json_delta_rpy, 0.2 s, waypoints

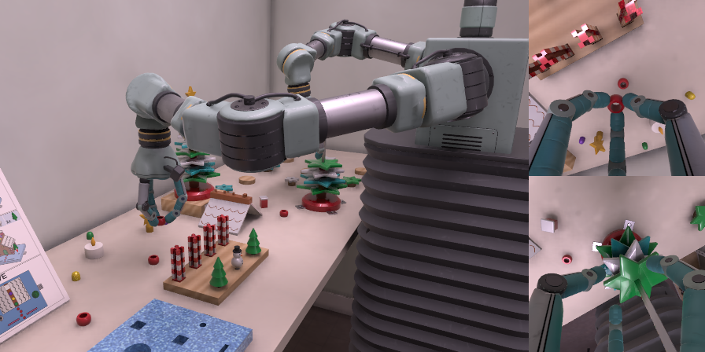R 402 -64 157, -15 -9 -99, -87 -46 17, 64, tips 0 -24 146, 42 23 146, -43 22 147. L 549 388 105, 1 0 -100, -6 100 0, 17, tips 0 16 146, 16 -9 146, -13 -7 146. Base. Camera 4 1040 455, 41 -86 -30, -90 -43 1

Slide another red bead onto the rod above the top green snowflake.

{"right": {"position": {"x": 26.4, "y": -16.8, "z": 25.9}, "rotation": {"roll": -1.1, "pitch": -1.1, "yaw": -8.0}, "grip": 0.83, "thumb": {"thumb_x": 0.0, "thumb_y": -36.0, "thumb_z": 1.0}, "index": {"index_x": 23.0, "index_y": 15.0, "index_z": 0.0}, "middle": {"middle_x": -23.0, "middle_y": 15.0, "middle_z": 0.0}}, "left": {"position": {"x": -26.9, "y": -65.6, "z": 36.3}, "rotation": {"roll": -0.3, "pitch": 0.5, "yaw": -5.0}, "grip": 0.02, "thumb": {"thumb_x": 0.0, "thumb_y": -6.7, "thumb_z": -2.7}, "index": {"index_x": -10.0, "index_y": 5.8, "index_z": -5.0}, "middle": {"middle_x": 10.2, "middle_y": 4.9, "middle_z": -4.9}}}
